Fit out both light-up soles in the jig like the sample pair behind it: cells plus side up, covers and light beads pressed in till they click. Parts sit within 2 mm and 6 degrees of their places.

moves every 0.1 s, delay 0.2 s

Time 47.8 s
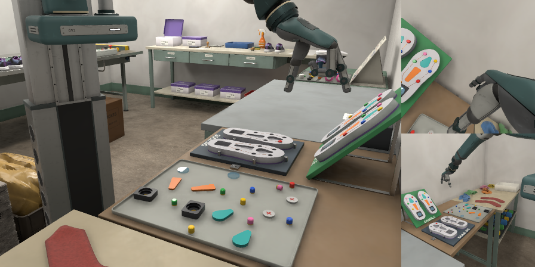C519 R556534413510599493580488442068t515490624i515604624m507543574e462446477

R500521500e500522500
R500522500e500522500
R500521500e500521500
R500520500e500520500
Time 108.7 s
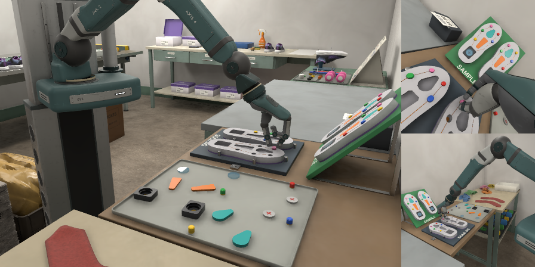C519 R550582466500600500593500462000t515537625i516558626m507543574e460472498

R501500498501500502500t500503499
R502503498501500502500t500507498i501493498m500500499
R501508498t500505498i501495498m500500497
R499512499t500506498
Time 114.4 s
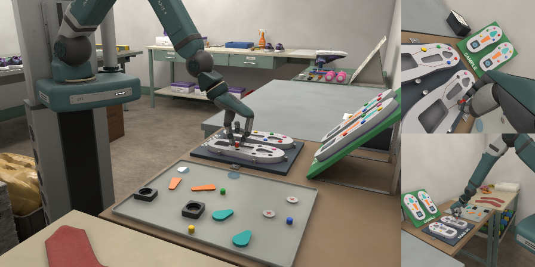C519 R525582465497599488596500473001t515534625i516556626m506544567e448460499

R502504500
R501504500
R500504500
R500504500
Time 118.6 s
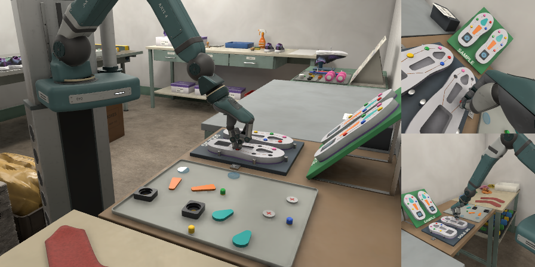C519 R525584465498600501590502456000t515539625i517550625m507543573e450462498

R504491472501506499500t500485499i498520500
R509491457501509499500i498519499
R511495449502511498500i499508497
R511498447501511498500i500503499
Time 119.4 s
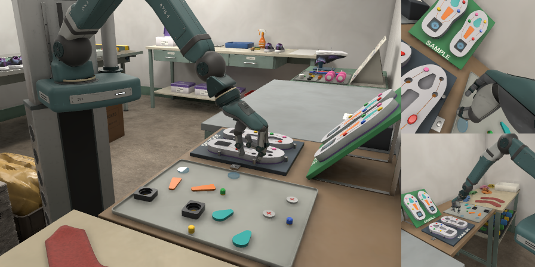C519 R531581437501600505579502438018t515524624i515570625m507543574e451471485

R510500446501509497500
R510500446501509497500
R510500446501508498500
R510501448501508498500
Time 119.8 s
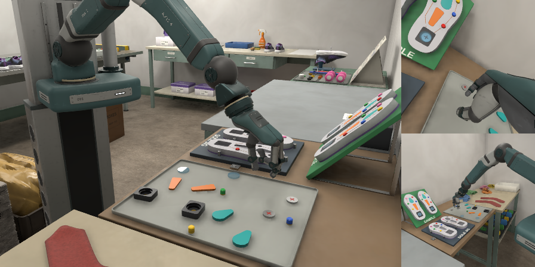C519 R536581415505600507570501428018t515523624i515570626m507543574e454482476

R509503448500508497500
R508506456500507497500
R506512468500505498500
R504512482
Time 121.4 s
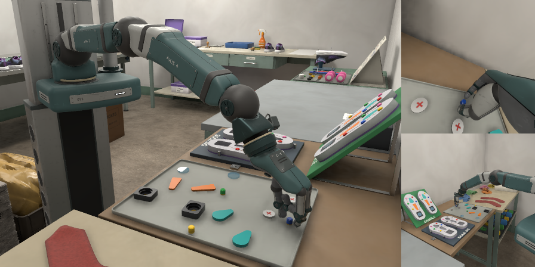C519 R542591387510599508558500419007t515530624i515561626m507543574e457512464

Rt500504500i501494500
Rt500504500i501493500
Rt500502499i500496498
R499499500t501505498i501494497m500500497
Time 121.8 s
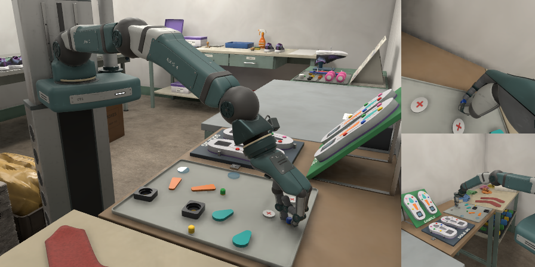C519 R542590387510599507558500419002t515533625i516556627m507543574e457512464

R499490501
R500479504t501508498i501493498m500500497
R499474518500499500500t500507499m500500497
R497477534500497500500
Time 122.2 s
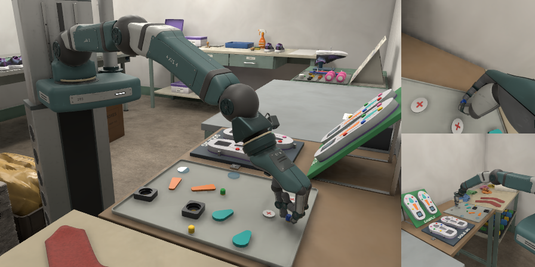C519 R542587388510599508558500419001t515533624i516556625m507543571e457508464

R496485546500495500500m500500497
R495494552500494500500
R495500555500494500500
R495500556501494500500
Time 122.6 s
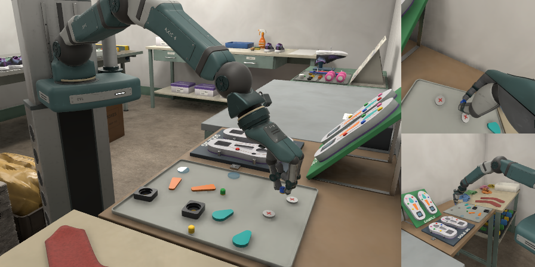C519 R540580404510599507563499422001t515533625i516556626m507544568e455488472

R495500556501494501500
R496500556501493501500
R497501556501493501500
R496500556501493500500
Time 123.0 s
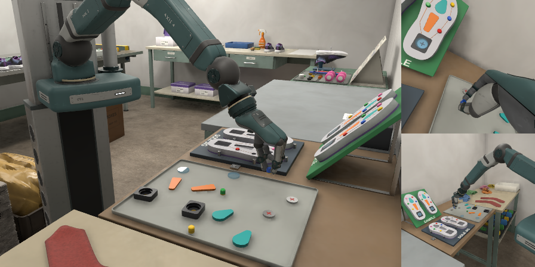C519 R538580427509599508570499428001t515533625i516556626m507544567e453475482

R496501556500492500500
R496501554500492501500
R497503544501494501500
R499505532501496501500
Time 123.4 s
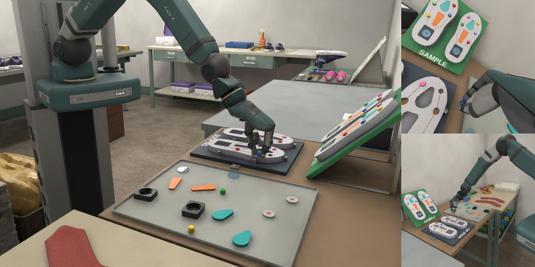C519 R536580449508599509577499436001t515533625i516556626m507544567e452467491

R500504518500497500500
hold
hold
hold
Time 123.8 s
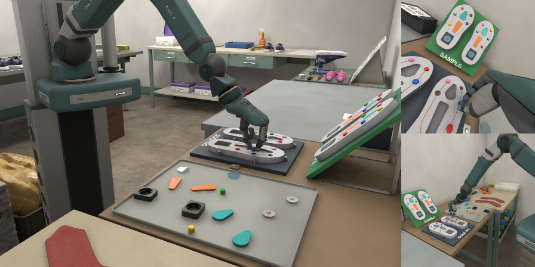C519 R535582458508599510580500440001t515533625i516556626m507544567e452466495

hold
R501502500
R502503500
R502504500
R501503500
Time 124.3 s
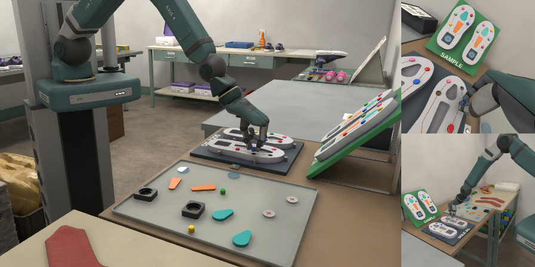C519 R535583458508599510580500440001t515533625i516556626m507544567e453466494

R500503500
R500504499
hold
hold
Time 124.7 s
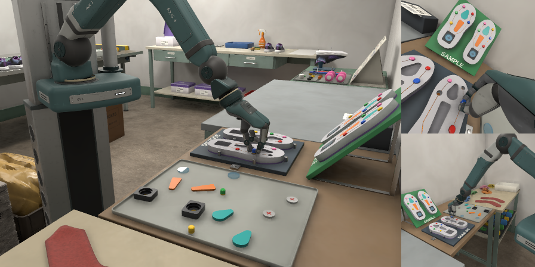C519 R536584458508599510580500440001t515533625i516555626m507544567e453467494

hold
Rt501504499i501497499
Rt500501500i500501500
Rt500498500i500502500
Rt500495500i499504500
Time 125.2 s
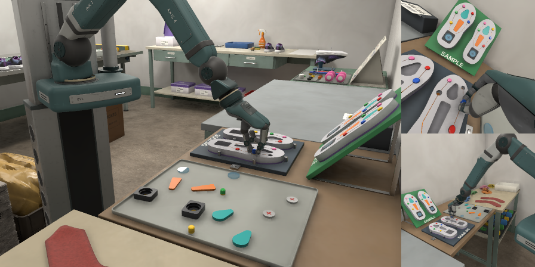C519 R536584457508599510580500440002t515533625i516556626m507544567e453467494

hold
hold
Rt500496500i500503500
hold
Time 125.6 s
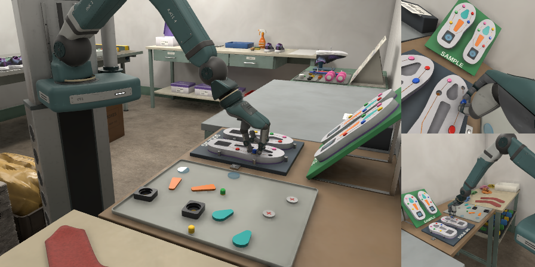C519 R536584457508599510580500440006t515530624i516559626m507544567e453467494

hold
Rt500497501i499502500
R499499501
R499495501t500497501
R500494500i500499500
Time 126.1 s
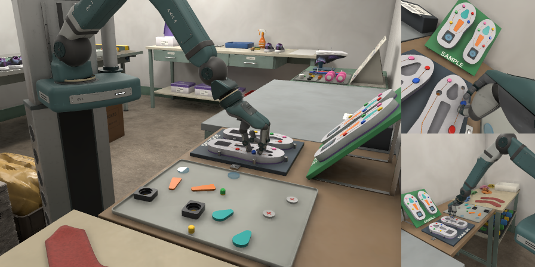C519 R536584457508599510580500440009t515528624i516561625m507544567e453467494

Rt500504500i500501500m500500502
Rm500499503
Rt500505499i500501500m500499504
Rm500499503
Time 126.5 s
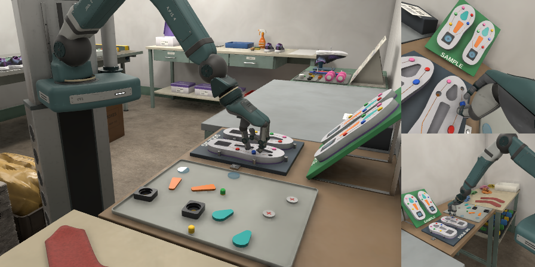C519 R536582458508599510580500440009t515528625i515561625m507543568e453467494

R500499500500499501500t500507499i500495500m499501504
R500500501498497502500t500505500
R500500501496493503500i501494500m500501502
R500501501495490505500t500504500i501494500
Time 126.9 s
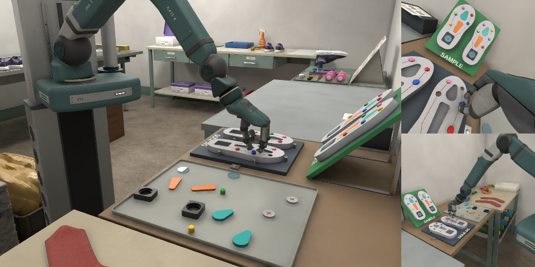C519 R536582458507599510580500441002t515534624i515560626m506543573e453467494

R500500501495489506500t500504500i501495500
R500500501496491505500t500504500i501495500
R500503501497494502500t500504500
R500508500
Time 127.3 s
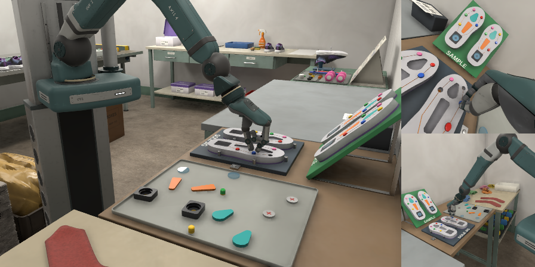C519 R535583458499600503588502452000t515538624i517554626m506543574e453467495

R499512500t500504498i500494498m500500499
R498515500t501509497i501490497m500500497
R498517500t501513495i502487495
R498517500m500500497
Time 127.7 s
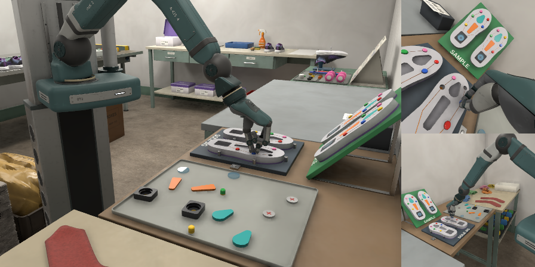C519 R536584458499600501589501455000t515540624i517551626m506543574e454468494

R497516500501500502500m500500497
Rm500500497
hold
R497510500t501510497i502491497
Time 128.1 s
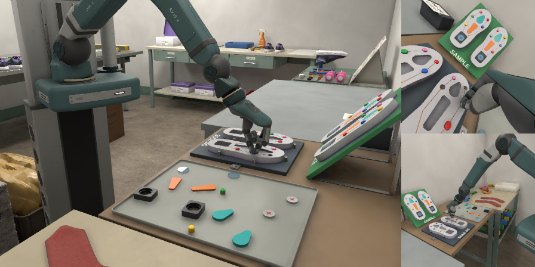C519 R536584458499600501589501455000t515540624i517550625m507544569e454468494

R497500499t501501499i500501499m500500502
R492493488500502501500t500491500i498512500m500500505
R483490471499504501500t500487500i498515500m500500506
R476491457498506500500
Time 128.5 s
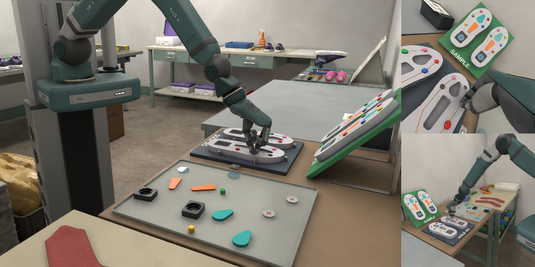C519 R535583457498600501589503455000t515539624i517551625m507543569e453467494

R473496450498507500500
R472499448498507501500
R472500448498507501500
R472500448497507501500
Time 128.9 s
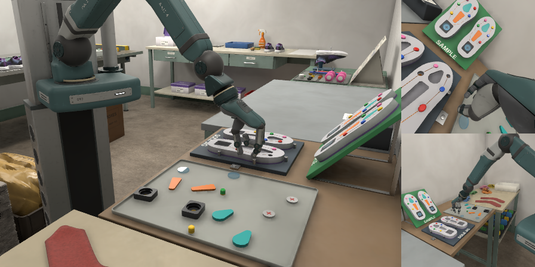C519 R526581440497600499585502447011t515528624i516565625m507543574e448466487

R472500447497507501500
R472500447497507501500
R472500447498507501500
R471500447498507501500
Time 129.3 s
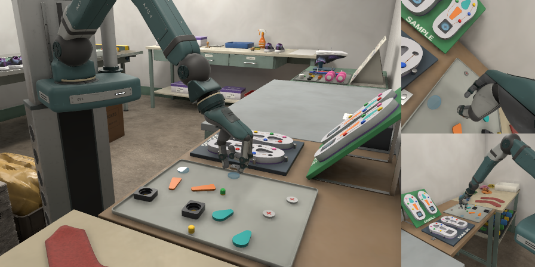C519 R515581419495600496579501439012t515527624i516566626m507544574e444469479

R471500448497506501500
R472501449497505502500
R472502449498505502500
R476506456498505501500
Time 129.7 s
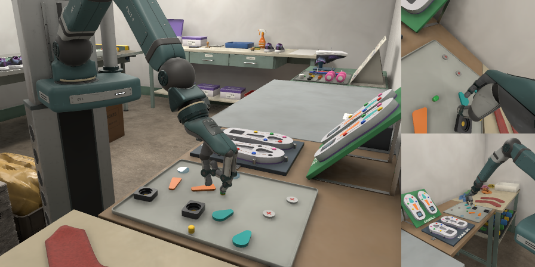C519 R504581398493600493573500432012t515527624i516566626m507544574e440473470

R482512468
R489512481499502500500
R494507491499501500500
hold
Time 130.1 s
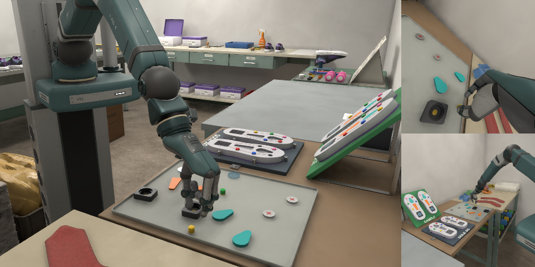C519 R496584382491599492569500428012t515527624i516566626m507544574e438480463

hold
hold
hold
R500505500
